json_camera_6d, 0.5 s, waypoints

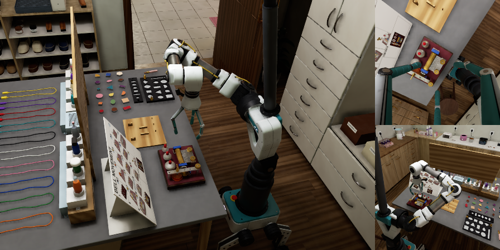R 5 25 1496, -6 74 67, 96 -13 24, 99, tips 0 -56 199, 49 28 199, -49 28 199. Base. Camera 1228, 6 -74 -67
{"arm": {"position": [0.005, 0.025, 1.496], "rotation": [-0.261, -0.657, 0.707, 0.963, -0.128, 0.236], "gripper": 0.099, "thumb": [0.000, -0.056, 0.199], "index": [0.049, 0.028, 0.199], "middle": [-0.049, 0.028, 0.199]}, "base": [0.000, 0.000, 0.000]}

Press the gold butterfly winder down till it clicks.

{"arm": {"position": [0.006, 0.020, 1.496], "rotation": [-0.261, -0.661, 0.703, 0.964, -0.134, 0.232], "gripper": 0.100, "thumb": [0.000, -0.057, 0.199], "index": [0.049, 0.028, 0.199], "middle": [-0.049, 0.028, 0.199]}, "base": [0.000, 0.000, 0.000]}
